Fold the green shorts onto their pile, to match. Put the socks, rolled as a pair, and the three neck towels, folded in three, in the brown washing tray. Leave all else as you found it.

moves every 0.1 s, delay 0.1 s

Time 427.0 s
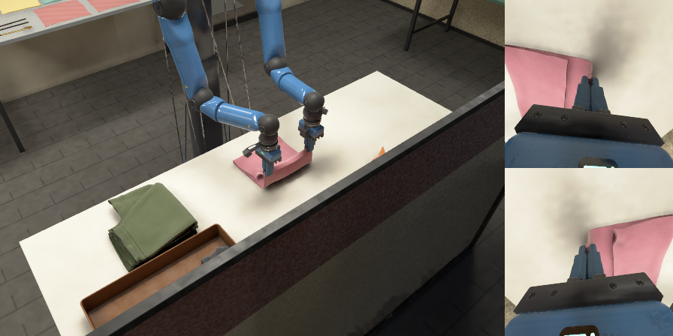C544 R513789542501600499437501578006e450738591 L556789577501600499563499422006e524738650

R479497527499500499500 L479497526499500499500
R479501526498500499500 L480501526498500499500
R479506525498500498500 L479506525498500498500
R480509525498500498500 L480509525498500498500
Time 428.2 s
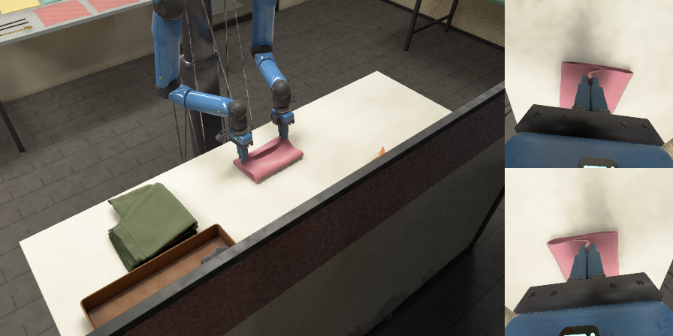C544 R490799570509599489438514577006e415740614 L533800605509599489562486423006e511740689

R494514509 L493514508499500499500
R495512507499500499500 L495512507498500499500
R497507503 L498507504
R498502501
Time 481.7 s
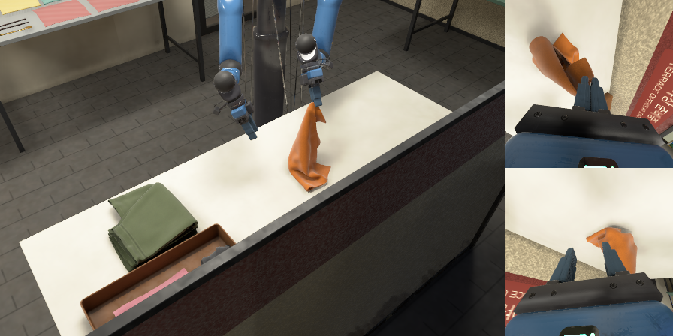C544 R502758559544587477506523597050e477740646 L561742583520580444527440424006e574743674

R498505497501495508500 L479529532510500503500
R497505496500495509500 L479528531509500503500
R496506496500495509500 L479527530509500504500
R497505496500495509500 L479526530510500504500
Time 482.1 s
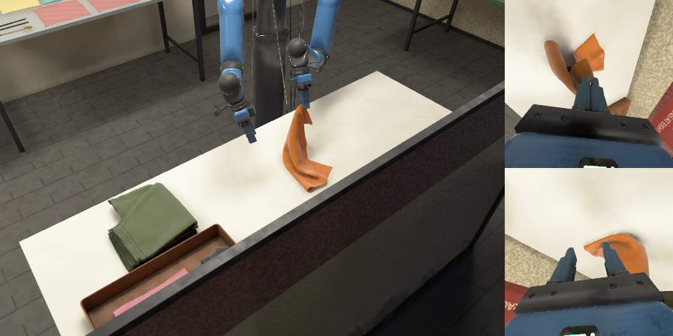C544 R500761557534592481495522597050e479738642 L552755597516588456529453417006e574745682

R498505497500496509500 L479525530510500503500
R497505497501496509500 L480523529509500503500
R497505497501495508500 L481522528509500503500
R497504497500495507500 L482522527509501504500
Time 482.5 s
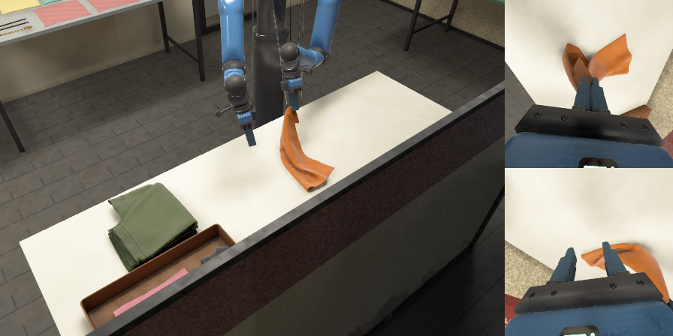C544 R499763556523596484486520597050e481737640 L543766610512594468531466411006e575746687

R497504497500496507500 L483521526508500503500
R498503497500497507500 L484520524507500503500
R498503497500497506500 L486519522506500503500
R498503498500497505500 L488519521506500502500
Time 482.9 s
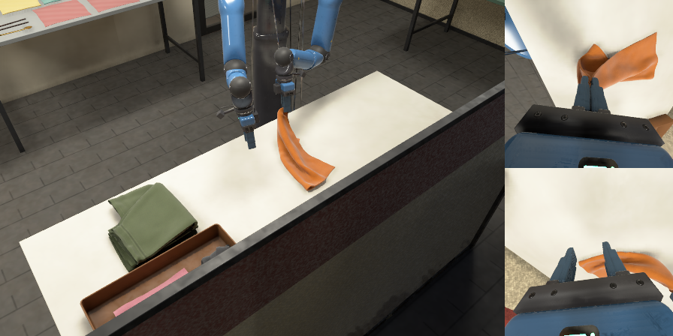C544 R498765554514598485478518596050e483736638 L535775621507598479533478408006e577747691

R499502498500497505500 L488518520505500502500
R499502498500498504500 L489515518504500502500
R499502498500498504500 L490514516504500502500
R498502499501498504500 L491513515504500502500
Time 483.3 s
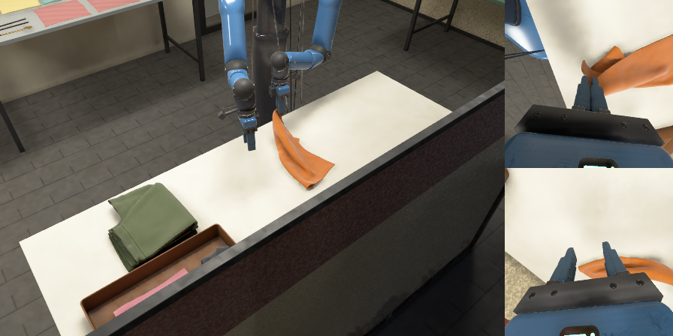C544 R497766553507599486473516595050e484735637 L531783629505599486533485407006e578747694

R499501499501498503500 L493511513504501501500
L496506507
hold
hold
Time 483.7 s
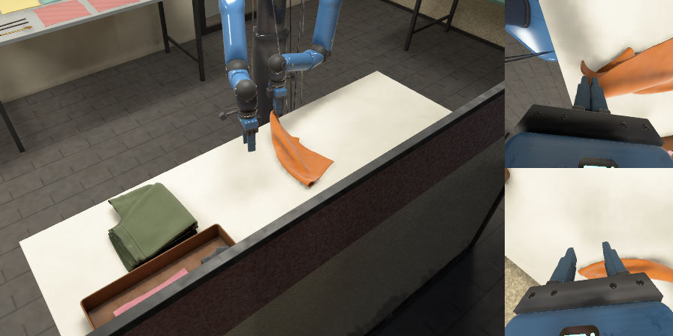C544 R497767553504599487470514594050e485734636 L528787633504599490533490406006e579747696

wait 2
L499509501
L499519501501500501500
L499521501
L499519501
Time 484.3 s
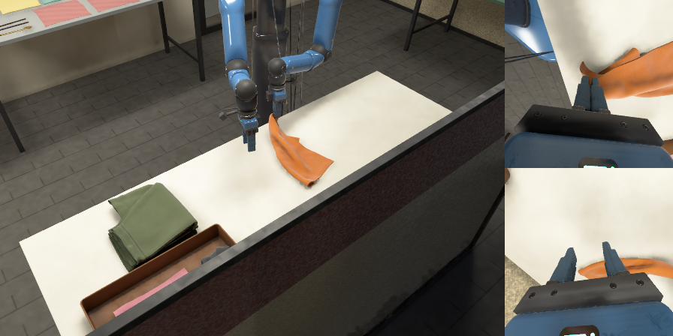C544 R497767553504599487470514594050e485734636 L528792634503600491533491406006e579747696

L500517502
L500515502500500501497
L499511502
L499508502501500500510
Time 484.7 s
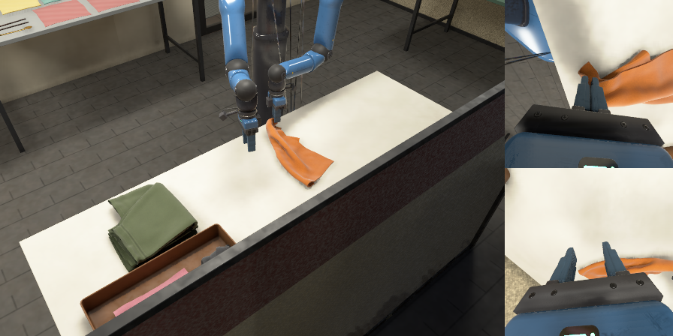C544 R497767553504599487470514594050e485734636 L527799634502600491533491406006e580748697

L499506501
L499505501500500500525
L499504502
L499503502500500500530
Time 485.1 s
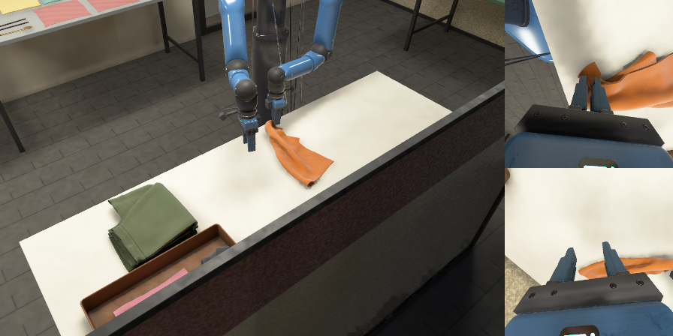C544 R497767553504599487470514594050e485734636 L527802635503600492533491406019e580748697

L500502502
L500500502500500500504
L501496502
L502491501
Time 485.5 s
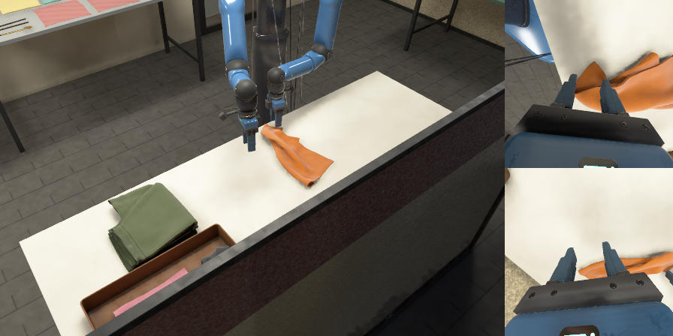C544 R497767553504599487470514594050e485734636 L527803636503600492533491406045e581748698

L503483501499500500500
L505476501
L506473500
L507473500
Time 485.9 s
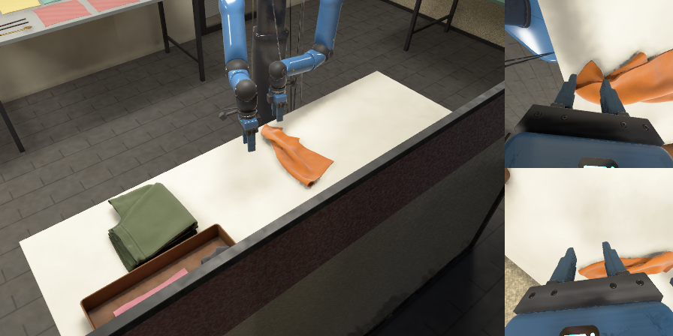C544 R497767553504599487470514594050e485734636 L529794636503600491533490406045e582748699

L508478499
L511484498
L515487495
L520488492500501500500
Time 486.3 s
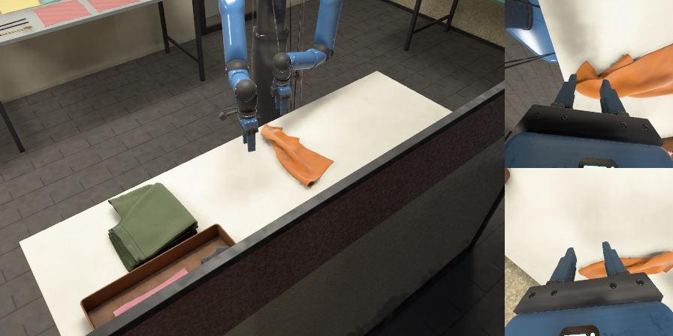C544 R497767553504599487470514594050e485734636 L533785635502600491533491406045e582748699

L527490489501501500500
L532491486501501500500
L537492483501501500500
L540494481
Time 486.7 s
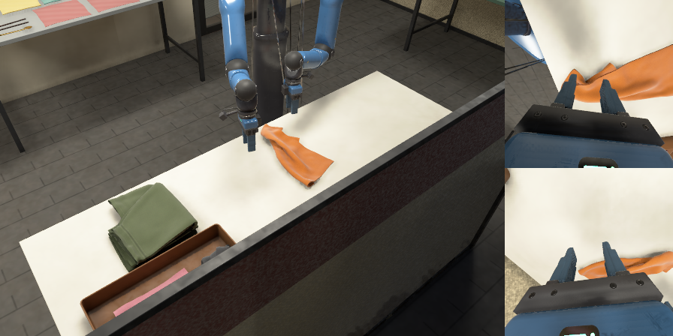C544 R497767553504599487470514594050e485734636 L545781630502600492531492405045e583748699

L543495479501501500500
L543497480
L528499487
hold
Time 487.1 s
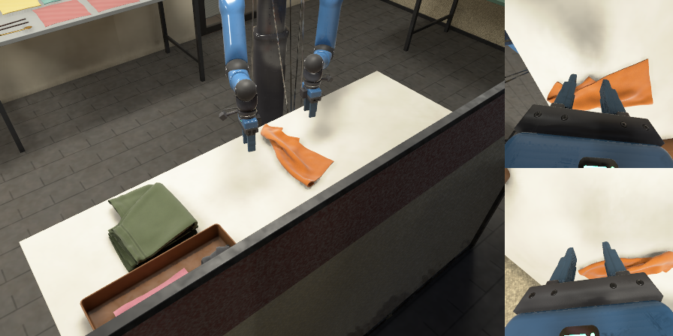C544 R497767553504599487470514594050e485734636 L563779621501600494530494405045e583748698

hold
hold
hold
hold
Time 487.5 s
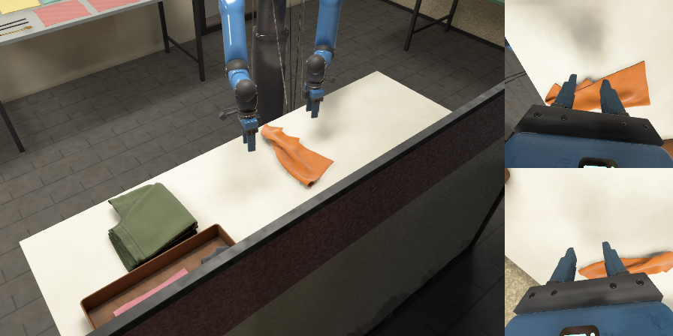C544 R497767553504599487470514594050e485734636 L564779621501600494530493405045e583748697

R500500500 L501500500 B501494507
B503485519
B505474533
B507465545
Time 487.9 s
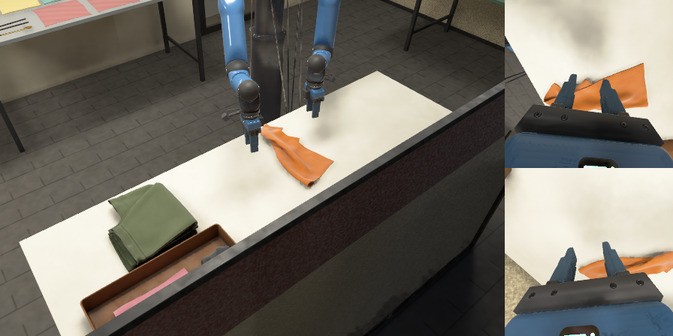C544 R500766551505599487467514593050e484734633 L565779621501600493534493406045e581748698

B509456556
B510450564
B512446570
B513445573
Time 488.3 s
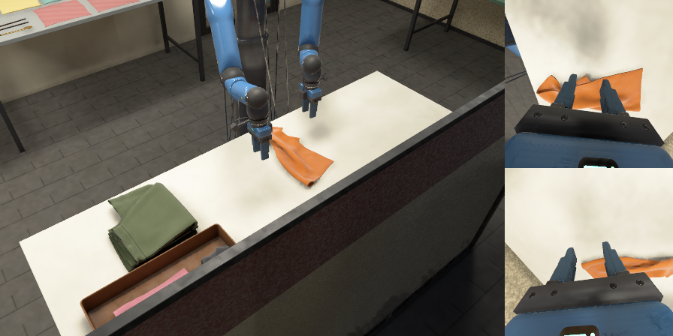C544 R509767540507599488451514586050e480734620 L560779621503600494550493414045e565748699

B513445574
B512447571
B511450566
B509456558
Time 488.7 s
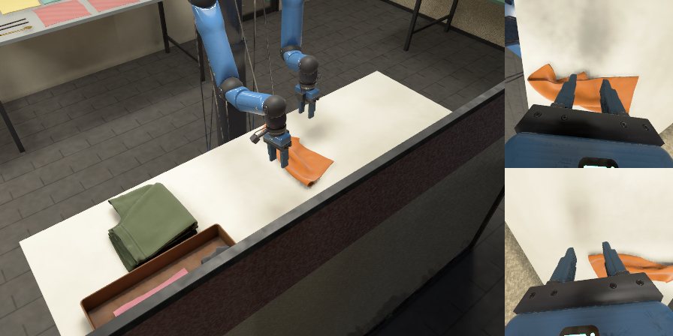C544 R526767529510599490433514573050e479734601 L558779619504600495568493427045e545748697

B507463548
B505472536
B503483523
B501493510
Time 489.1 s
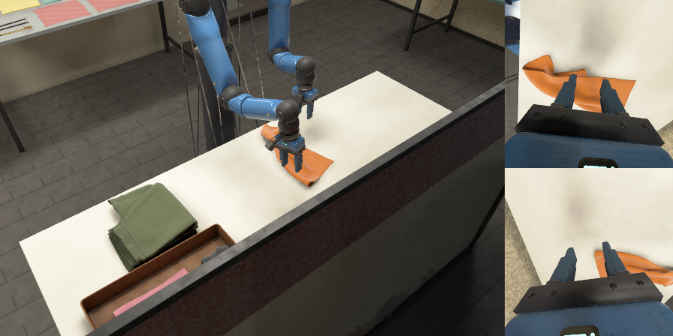C544 R536767524511599492424514563050e481734588 L555779618505600496577493436045e531748693

hold
hold
hold
hold
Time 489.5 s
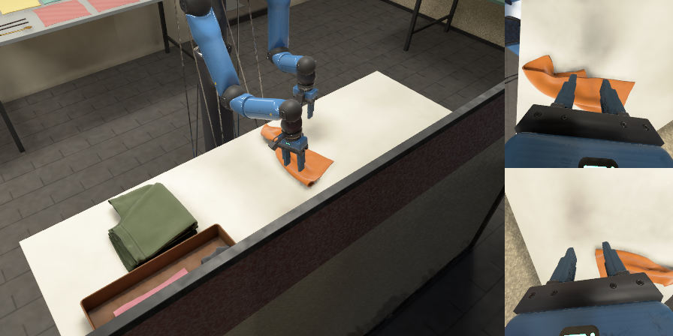C544 R537767525511599491423514563050e481734587 L556779619505600495578493437045e530748693

hold
hold
hold
hold
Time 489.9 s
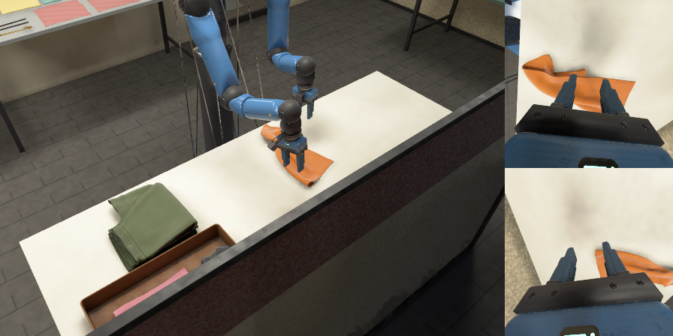C544 R537767524511599492423514563050e481734587 L556779618505600495577493437045e530748693

R500501503 L506503493
R500504505 L511506483
R500507505500501500500 L516509476
R500508506500501500497 L519511471501499501500
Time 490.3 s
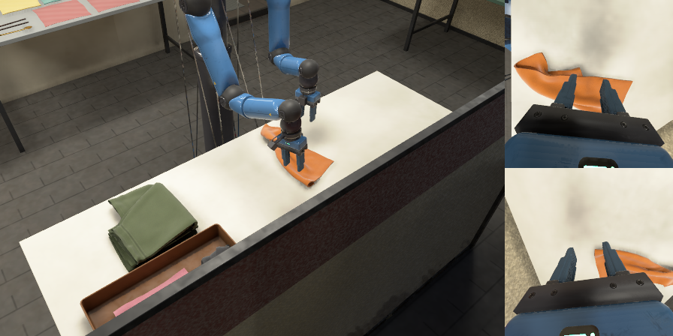C544 R537768526511599491423514563050e481735588 L559781614505600495578493437045e531747689

R500508508 L521513468
R500509509500501500500 L523513466
R500509510 L524513465500500500500
R500509510 L524513465
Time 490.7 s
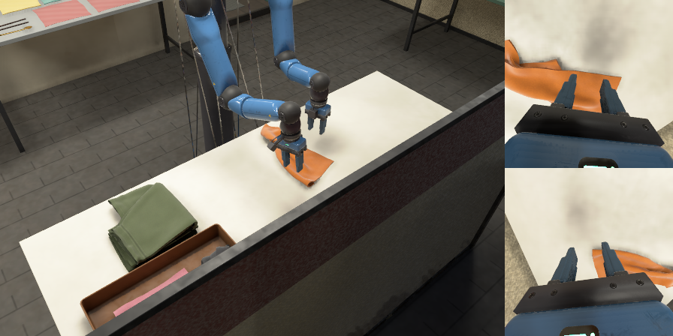C544 R537772530511599491424514564047e479737591 L569787599503600497578495438045e537745676

R500508508500501500500 L522513467500499500500
R500508507 L520511470
R500506506 L517509475500500500500
R500505506 L514507481500500500500
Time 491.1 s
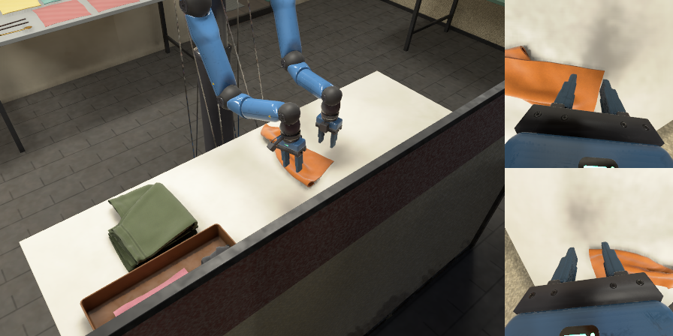C544 R537776533511599491425514565047e478738594 L578793585503600498579496438045e544739661

L508503490
L502500497
hold
hold
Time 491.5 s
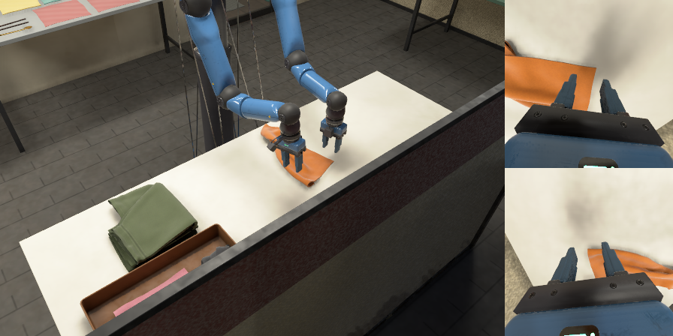C544 R537777534511599491425514565047e477739595 L581794581503600498579497439045e547735655

hold
hold
L500507498501500501500
L500513495501500502500
L499518494501500502500
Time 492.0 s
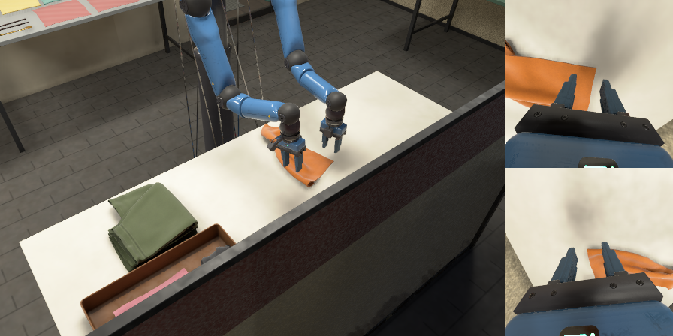C544 R537777534511599491425514565047e477739595 L581795581502600498579497438045e547735655

L499522495502500502500
L499523497502500502500
L500522499
L500520500
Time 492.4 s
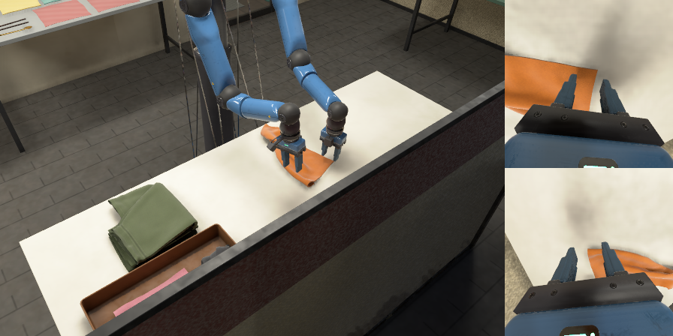C544 R537777534511599491425514565047e477739595 L581805579499600501579502438045e549732650

L500515500
L500508500
hold
hold
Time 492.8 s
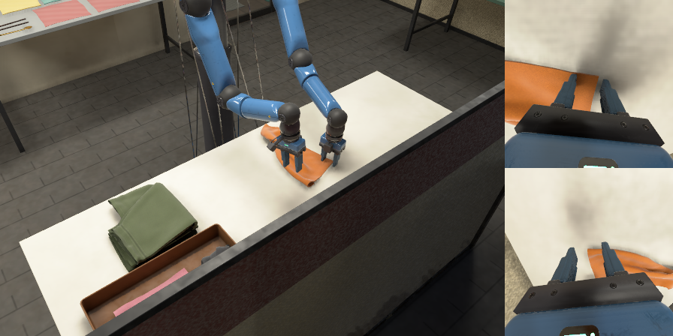C544 R537777534511599491425514565047e477739595 L581811578499600501579502438045e550730648

hold
L499502501500500500497
R500500500 L498502502
L497501502500500500492
L497502503500500501488
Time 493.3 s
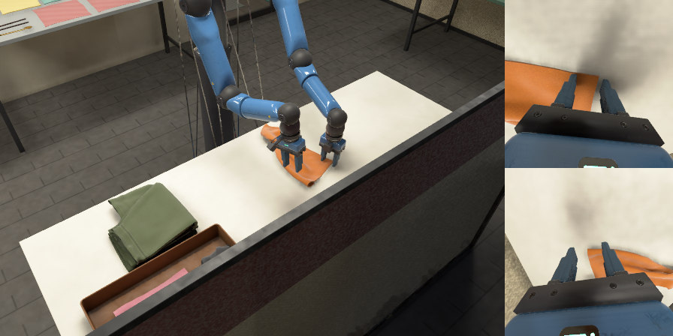C544 R537777534511599491425514565047e477739595 L581811579499600501579502438044e550730648

L498502503
L498501503500500500496
L497501503
L498502502501500500495
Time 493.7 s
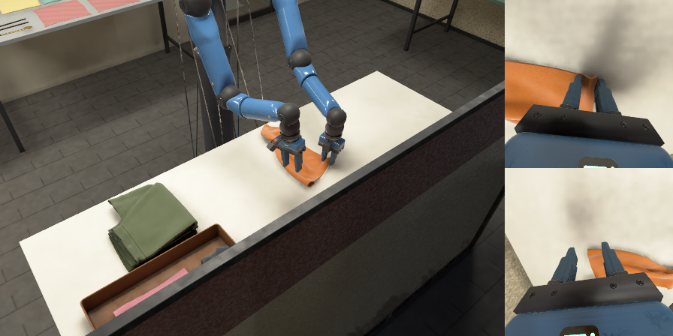C544 R537777534511599491425514565047e477739595 L580811579498600501579502438029e550731649

L498502503
L497502503500500500496
hold
L498502502501500500495
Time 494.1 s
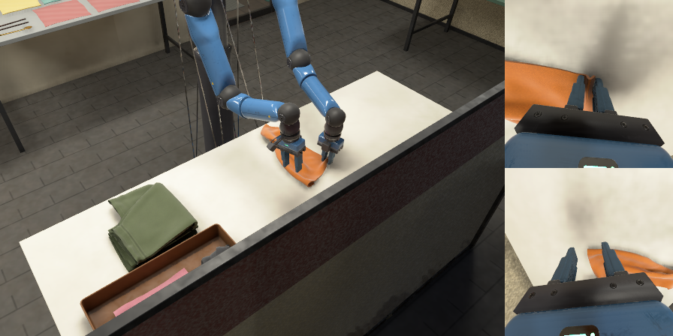C544 R537777534511599491425514565047e477739595 L579811580498600501579503438019e549732650

L497502503501500501500
L497502503501500501493
L498502503501500501493
L498502503
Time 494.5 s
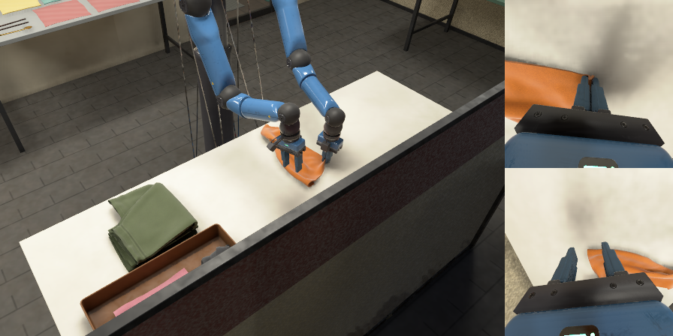C544 R537777534511599491425514565047e477739595 L578811581497600502579504438006e549732650

hold
hold
hold
L499494502500500499500
L499485502499500498500
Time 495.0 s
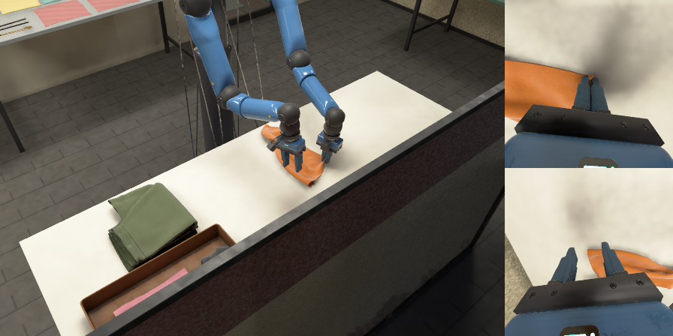C544 R537777534511599491425514565047e477739595 L577811581496600502579504438006e549732650

L500478500498500497500
L501474500498500497500
L501470499497500496500
L500468498497500495500
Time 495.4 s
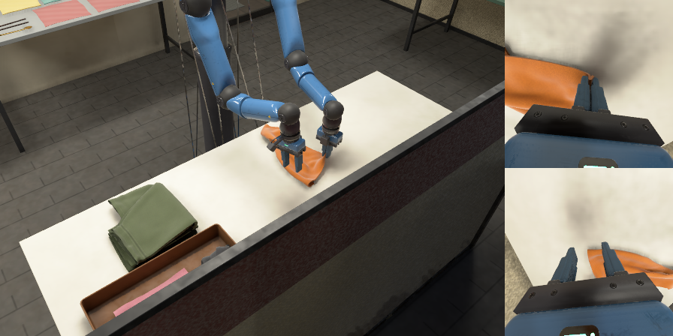C544 R537777534511599491425514565047e477739595 L577802581500600500579500438006e546735654

L500464496496501495500
L501462495496502495500
L501460494496502494500
L501460493495501494500
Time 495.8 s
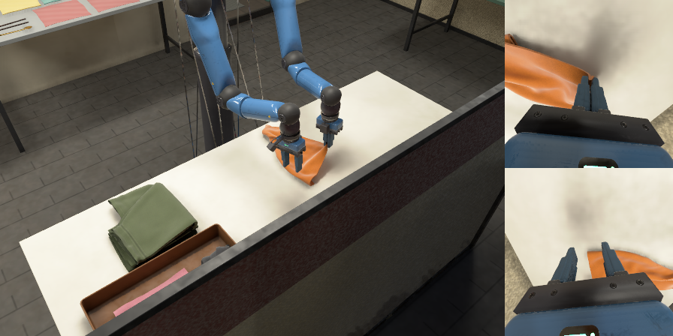C544 R537777534511599491425514565047e477739595 L578787580508600494577490438006e544737657

L502459493495501494500
L502459493495502494500
L502460492495502494500
L503461493495502493500
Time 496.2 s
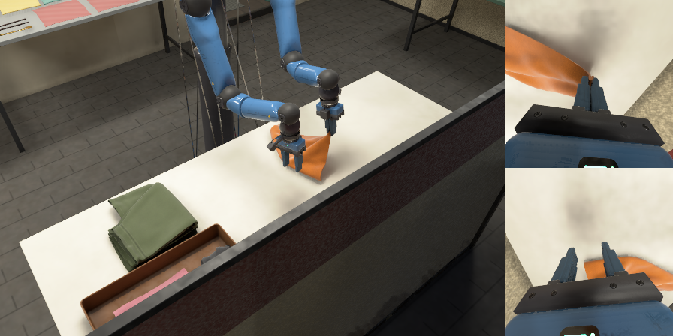C544 R537777534511599491425514565047e477739595 L578769576517598486574478437006e543737656

L504463494494502493500
L504466494493501493500
L504469494494501493500
L504472495495502493500
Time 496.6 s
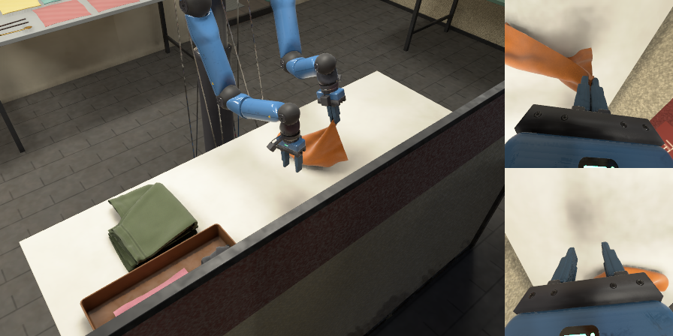C544 R537777534511599491425514565047e477739595 L580752574526594476570465438006e543736654

L505476496495501494500
L504481496496501496500
L502489498498500497500
L500497500499500499500
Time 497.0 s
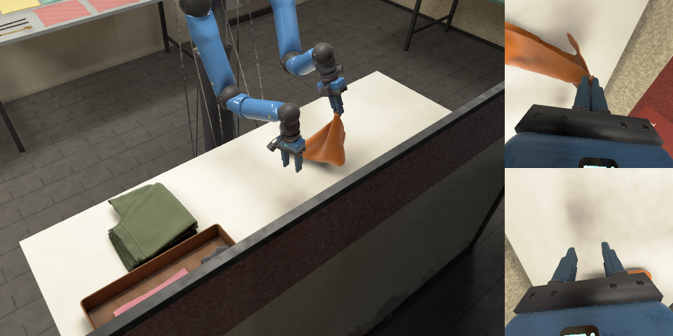C544 R537777534511599491425514565047e477739595 L582742572533589469565455439006e542735652

L500500500
hold
hold
hold
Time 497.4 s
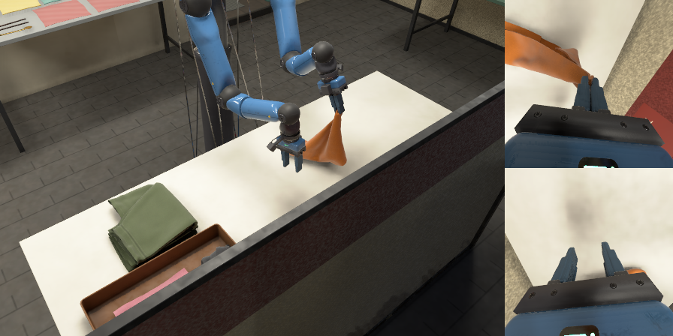C544 R537777534511599491425514565047e477739595 L582741571534589469565454440006e542735652

hold
hold
hold
hold
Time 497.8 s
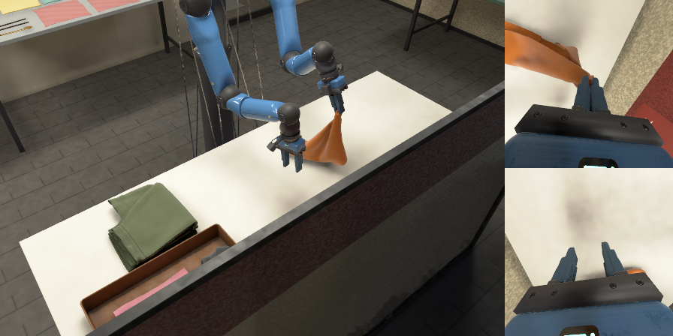C544 R537777534511599491425514565047e477739595 L582741571534589469565454440006e542735652

hold
hold
hold
hold
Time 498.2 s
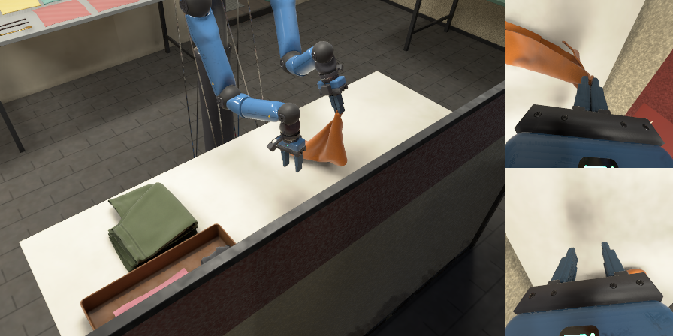C544 R537777534511599491425514565047e477739595 L582741571534589469565454440006e542735652

hold
hold
hold
hold
